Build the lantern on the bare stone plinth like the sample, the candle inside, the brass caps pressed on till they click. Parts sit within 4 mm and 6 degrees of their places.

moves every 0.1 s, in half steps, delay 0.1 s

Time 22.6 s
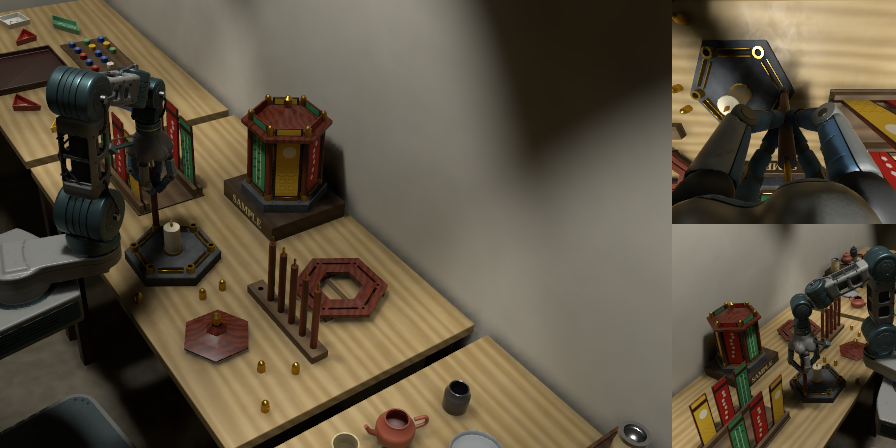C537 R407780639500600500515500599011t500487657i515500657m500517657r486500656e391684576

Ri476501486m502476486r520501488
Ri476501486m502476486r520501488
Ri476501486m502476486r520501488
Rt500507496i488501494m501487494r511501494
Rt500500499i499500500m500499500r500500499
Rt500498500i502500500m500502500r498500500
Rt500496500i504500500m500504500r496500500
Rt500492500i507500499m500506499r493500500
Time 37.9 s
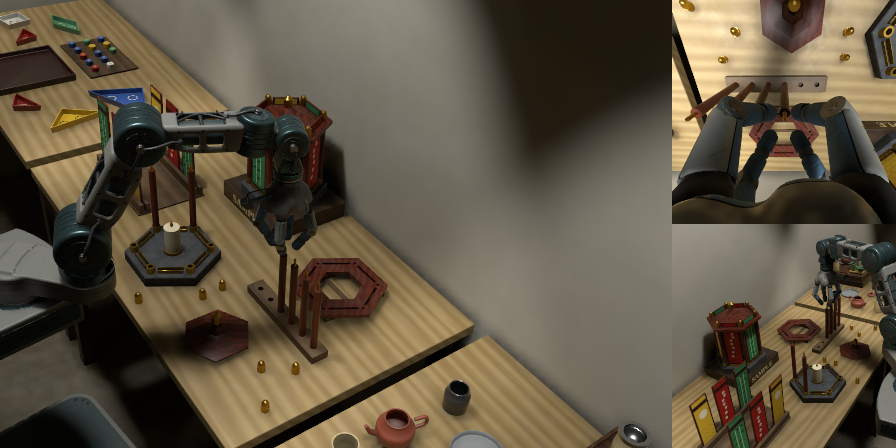C537 R493764575500600500515500599031t500475657i526500657m500525657r475500658e423692557

R500536500
R498558500
R499572502
R500576500
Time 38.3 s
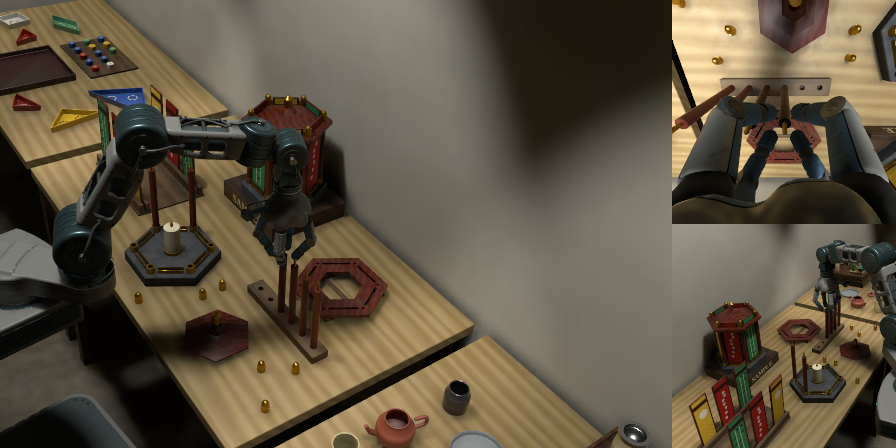C537 R493775575500600500515500599031t500475657i526500657m500525657r475500658e425693557

R500566500t500505500i495500500m500496500r505500500
R500546498
R500524500t500505500i495500500r505500500e506506492
R500508500t500505500i495500500m500496500r506500500e502504491
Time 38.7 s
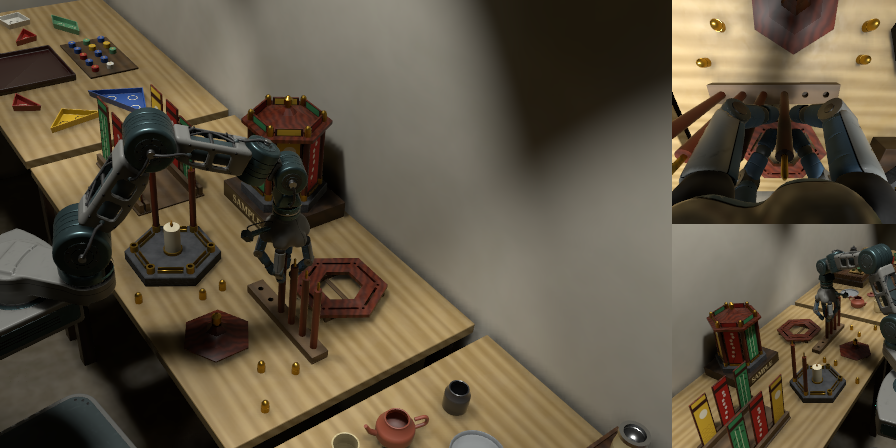C537 R493786575500600500515500599023t500480657i521500657m500522657r479500658e428695557

Rt500505500i495500500m500496500r506500500
Rt500505500i495500500m500496500r506500500
Rt500505500i495500500m500496500r506500500
Rt500501500i499500500m500496501r501500500
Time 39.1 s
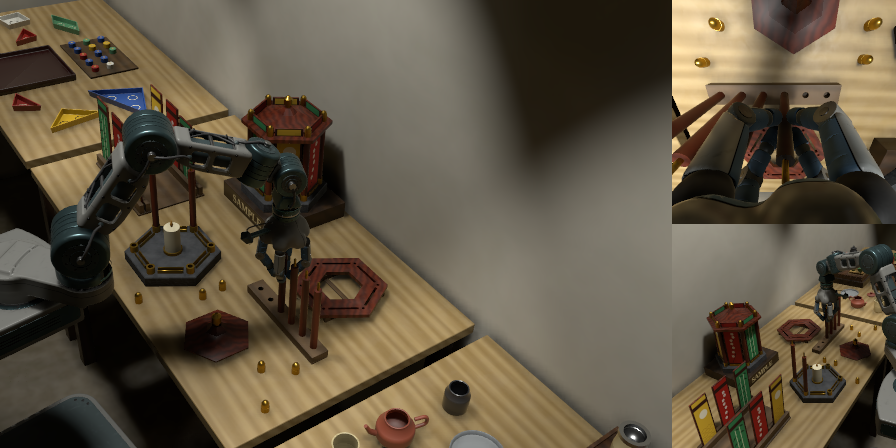C537 R493786575500600500515500599014t500485658i517500658m500518658r484500659e428696556

Rt500504498i492500496m500494497r508500496
R500498500t500512492i480500488m500482489r520500487
R500488500t500520488i470500480m500472481r531500479
R498470500t500520488i468500479m500470480r532500478
R491448504i469500479r531500479
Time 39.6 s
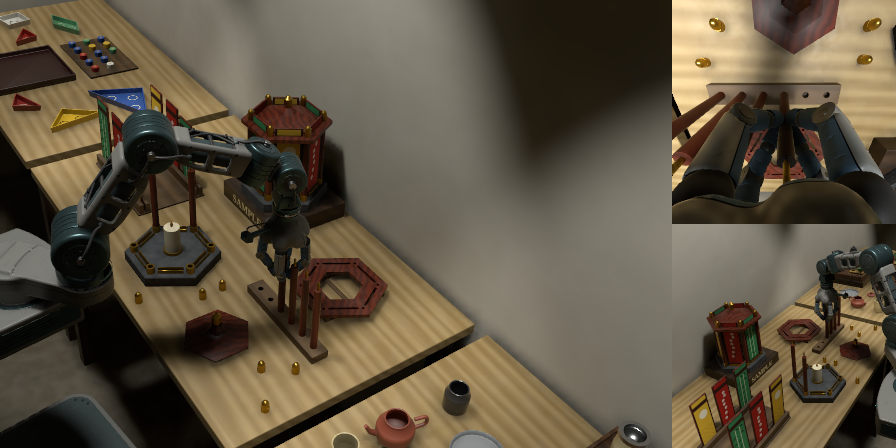C537 R493784575500600500515500599011t500487656i515500657m500516657r486500657e427695556

R478434509
R450438522
R424454534
R409470540
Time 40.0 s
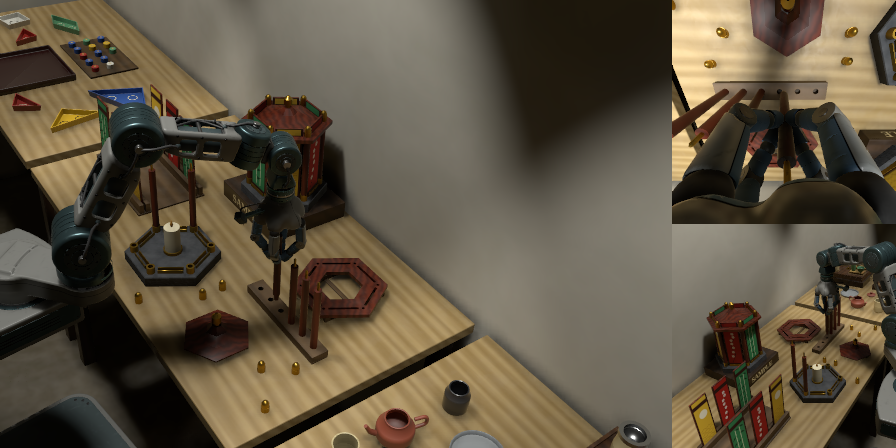C537 R485772578501600500515500599011t500487656i515500657m500516657r486500657e417689556

R405484543
R405494543
R403500543
R401502544
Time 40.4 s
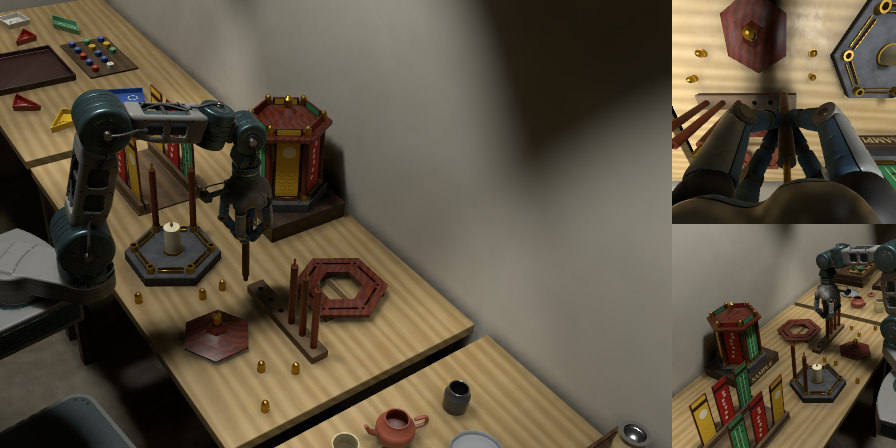C537 R466769587501600500515500599011t500487656i515500657m500516657r486500657e402685554

R403502543
R403504543
R403504543
R403504543
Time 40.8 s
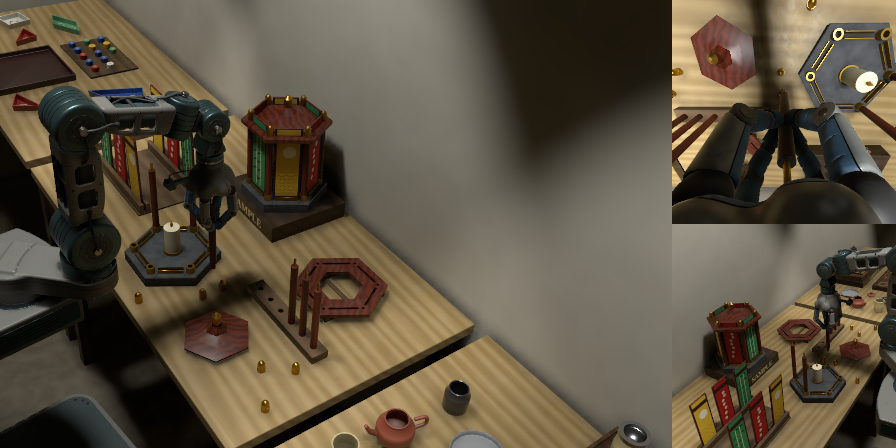C537 R445769596501600500515500599010t500487656i515500657m500516657r486500657e391684551

R403504543
R403504543
R403502543e490508484
R403502543e499508488
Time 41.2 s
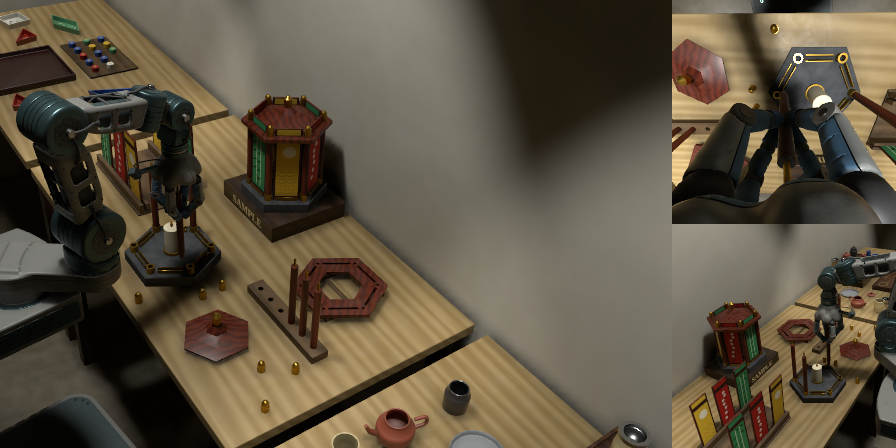C537 R425770606501600500515500599010t500487656i515500657m500516657r486500657e386686547

R403504541e503506495
R407504540
R414504538
R437502529
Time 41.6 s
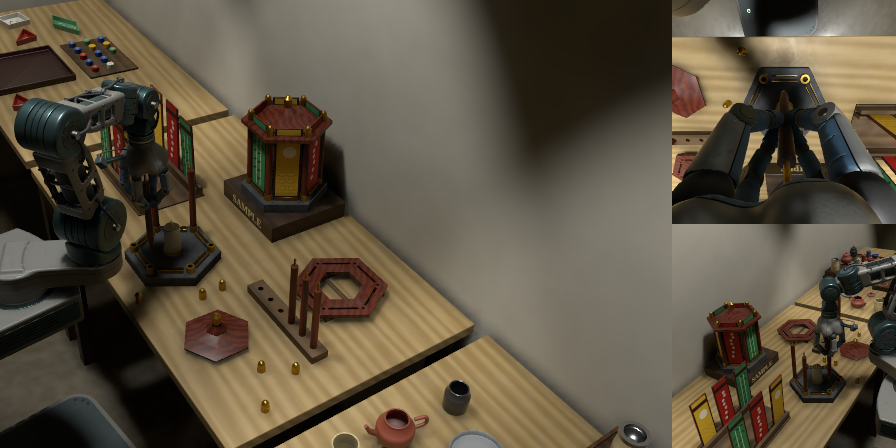C537 R405771614501600500515500599010t500487656i515500657m500516657r486500657e387687548

R459502518
R481500508
Rt500518489m501470479
hold
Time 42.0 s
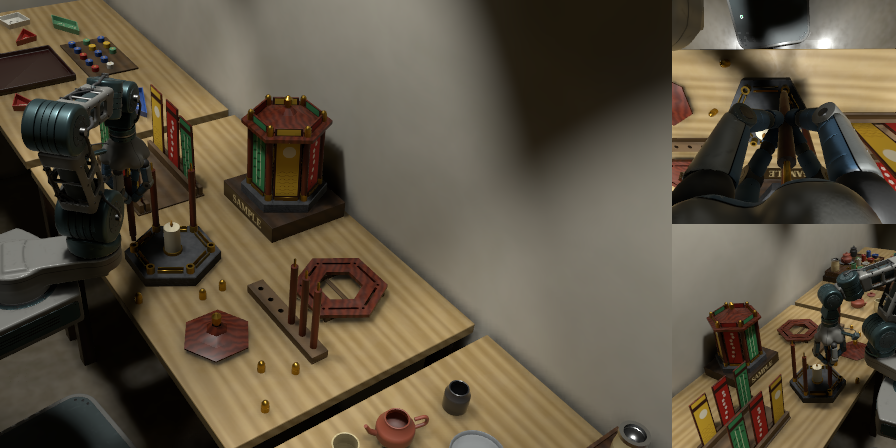C537 R398771618500600500515500599010t500487656i515500657m500516657r486500657e388687549

hold
R500510502
R500520502
R500528502
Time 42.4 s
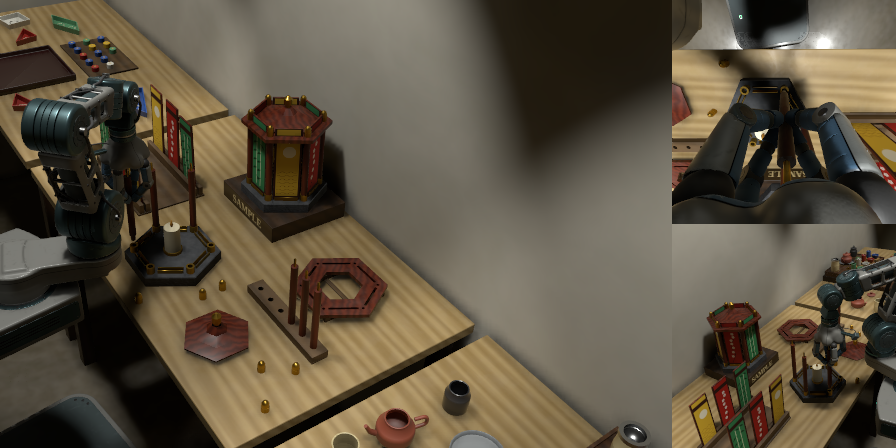C537 R398773618500600500515500599010t500487656i515500657m500516656r486500657e388687550

R500532498e512494509
R499530496e514492507
R501522494e509496502
R499512496e504498499
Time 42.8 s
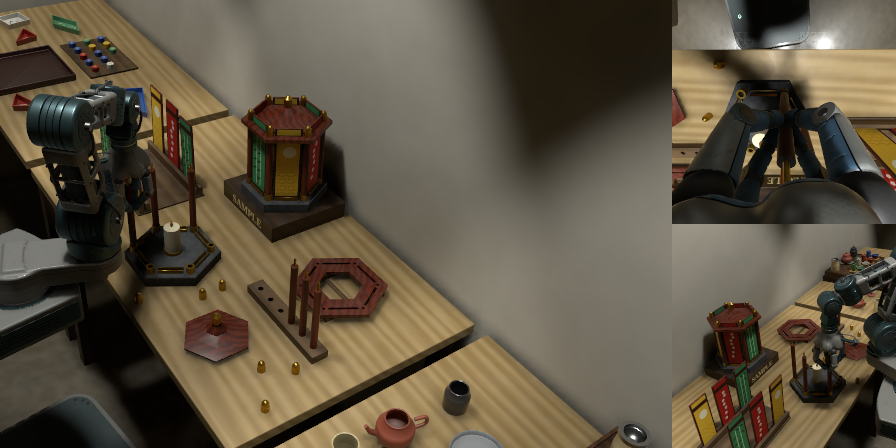C537 R398779618500600500515500599010t500487656i515500657m500516656r486500657e390686552

hold
hold
hold
Rt500514493i476500485m501477486r524500486
Rt500505498i491500496m500492496r508500496
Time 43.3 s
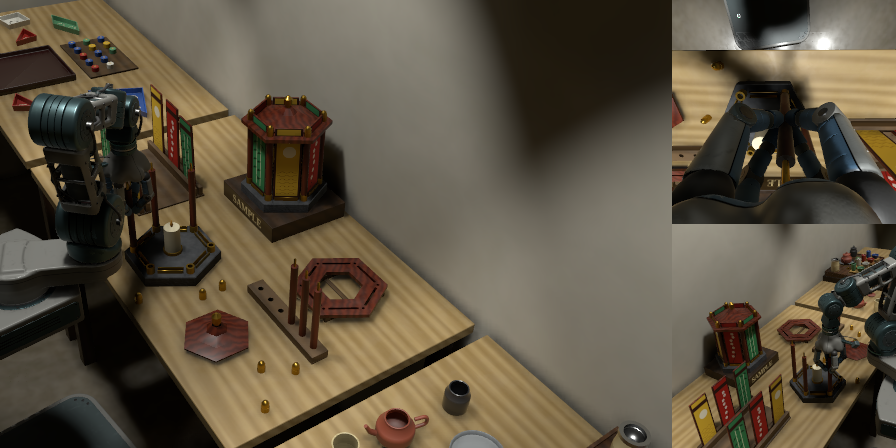C537 R398780617500600500515500599012t500486657i516500657m500517657r485500657e390686552

R500498500t500499500i501500500m500501500r499500500
Rt500497500i503500500m500503500r497500500
Rt500495500i505500500m500504500r495500500
Rt500493500i505500500m500506500r493500500
Ri504500500r494500500
Rm500501501r497500500
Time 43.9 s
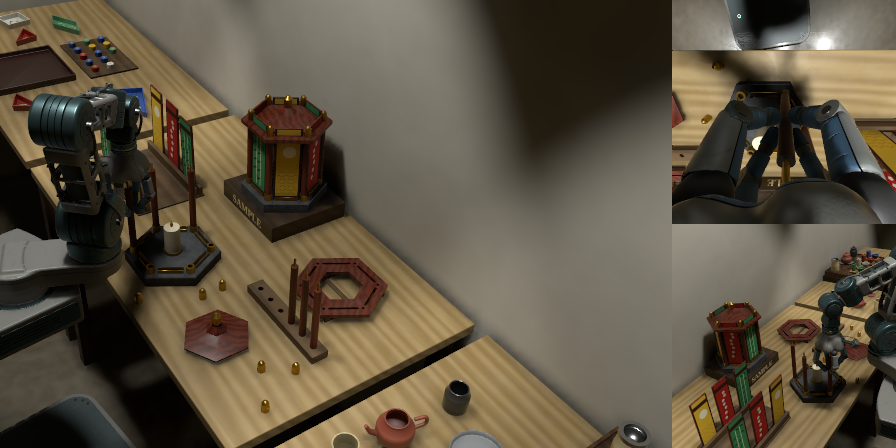C537 R398780617500600500515500599024t500480657i521500658m500522657r480500658e390686552

hold
Rm500499500
hold
hold
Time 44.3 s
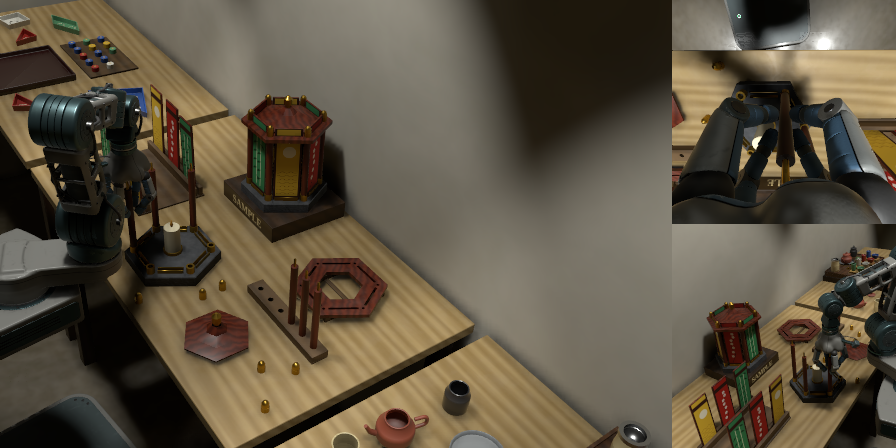C537 R398780617500600500515500599026t500478657i523500658m500522658r478500658e390686552

hold
hold
R500486500t500497500i503500500m500503500r497500500e507496494
R500466500e509496486
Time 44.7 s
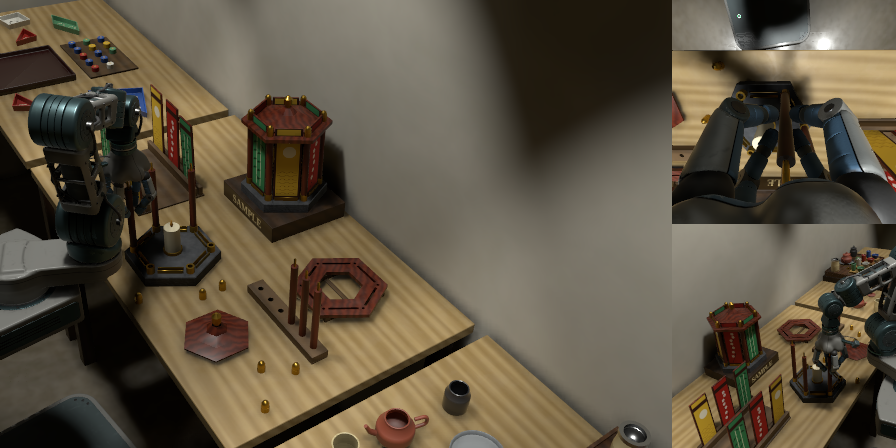C537 R398779617500600500515500599026t500477657i523500658m500523657r478500658e391685551

R500436500
R500414500
R502408500
R509414496
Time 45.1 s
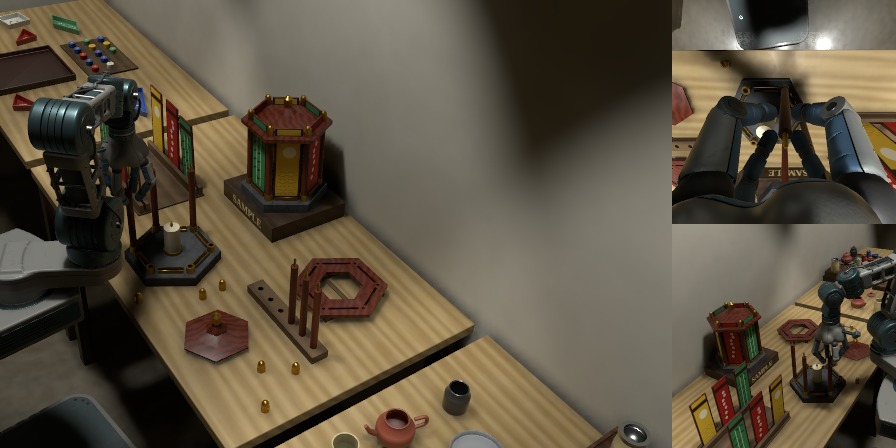C537 R398765617500600500515500599032t500475657i525500658m500525657r475500658e391686546

R533434484
R561456469
R585476458
R596492453
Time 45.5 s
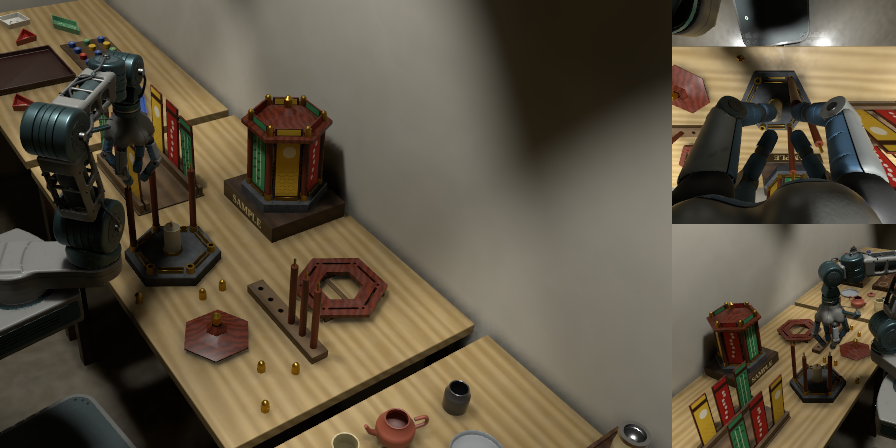C537 R406752613500600500514500599032t500475657i526500658m500525657r475500658e388686543

R600500452
R602502452
R602502452
R600504452
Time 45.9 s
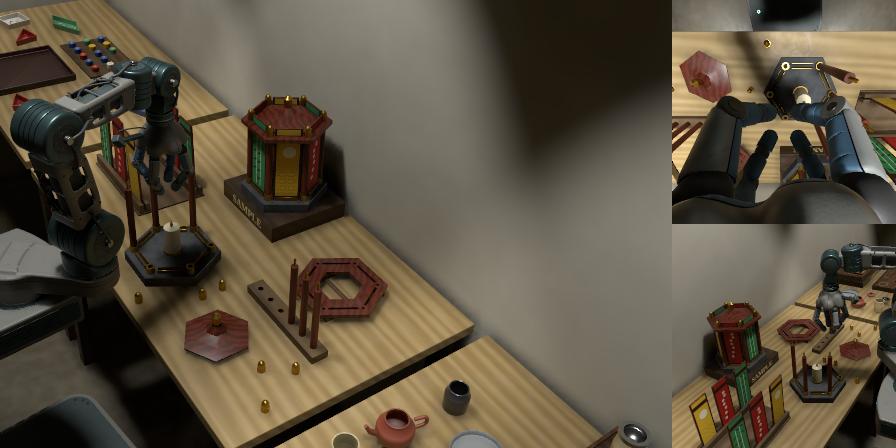C537 R427752602499600500515500599032t500475657i526500658m500525657r475500658e387685543

R600504452
R602504452
R602504452
R602504452
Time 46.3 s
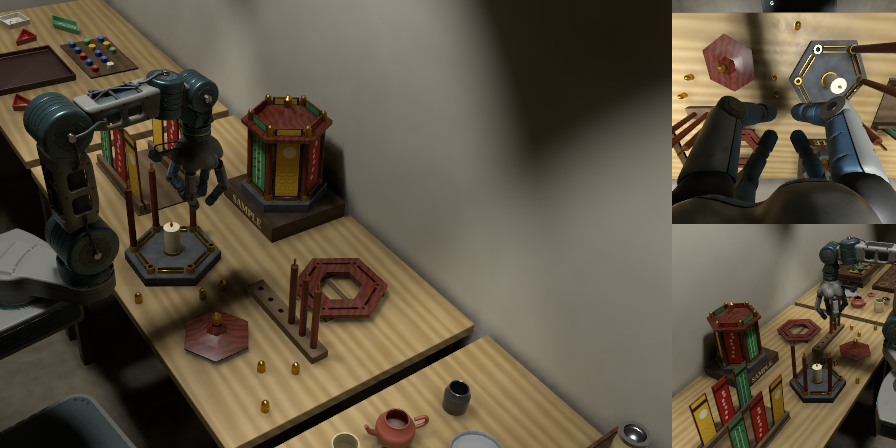C537 R448752592499600500514500599032t500475657i526500658m500525657r475500658e394684547

R600502452
R600502452
R602504452
R602506452
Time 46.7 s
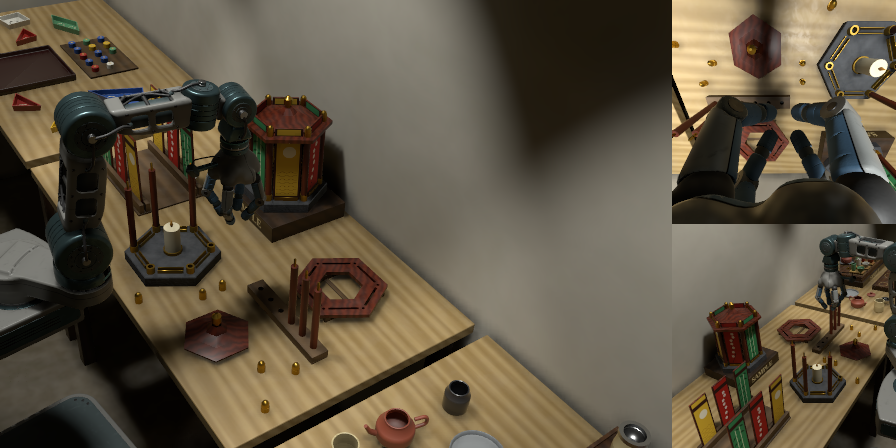C537 R469753581499600500515500599032t500475657i526500658m500525657r475500658e407686550

R600510452
R598516454
R593530458
R580542465
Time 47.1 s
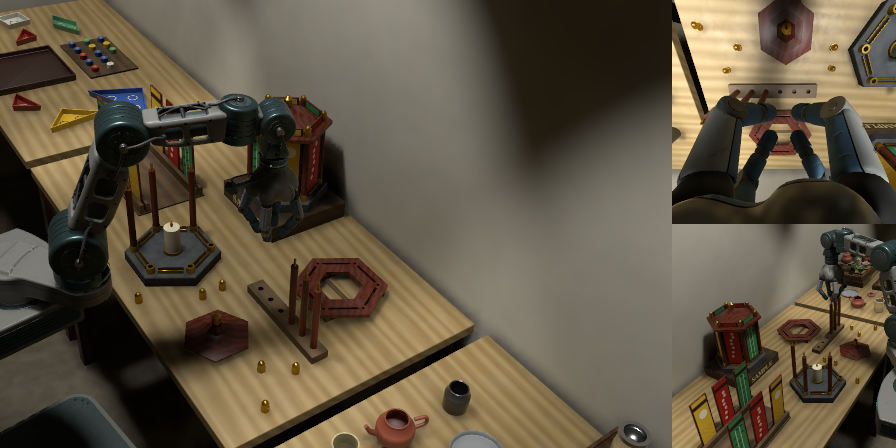C537 R490755570499600500515500599032t500475657i526500658m500525657r475500658e423692552

R552544478
R524536490
R506522501
R500508502
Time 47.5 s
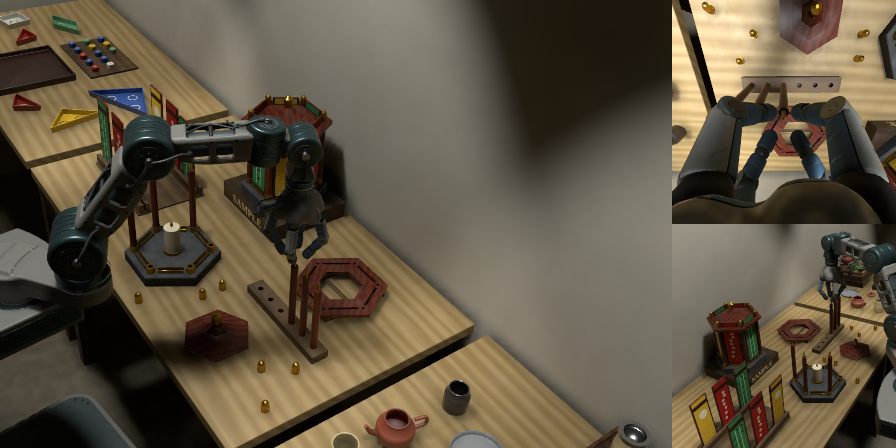C537 R499763566499600500515500599032t500475657i526500658m500525657r475500658e429696552

hold
hold
hold
hold
hold
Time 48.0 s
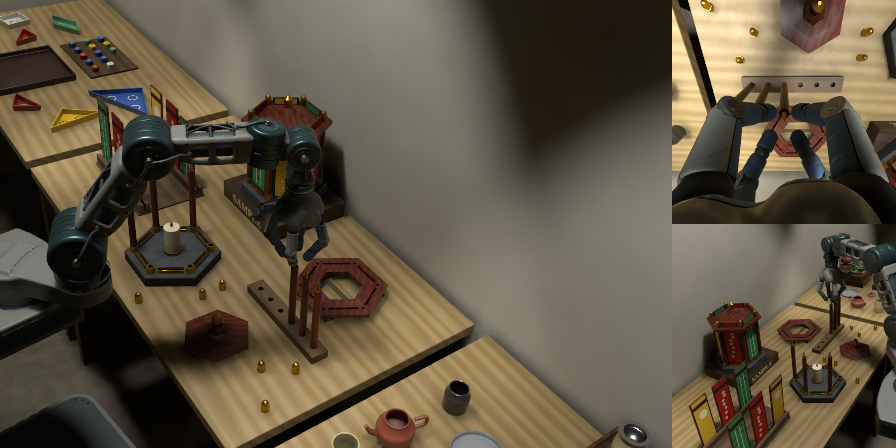C537 R499764566500600500515500599032t500475657i526500658m500525657r475500658e429696552

R499500502
hold
hold
hold
R500510500
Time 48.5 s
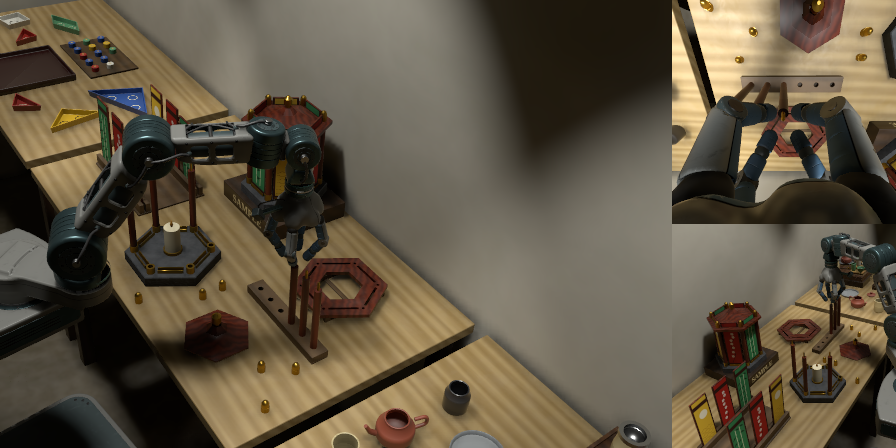C537 R499764566500600500515500599032t500475657i526500658m500525657r475500658e429696552

R500524500
R502548500
R501566498e510512489
R500576498
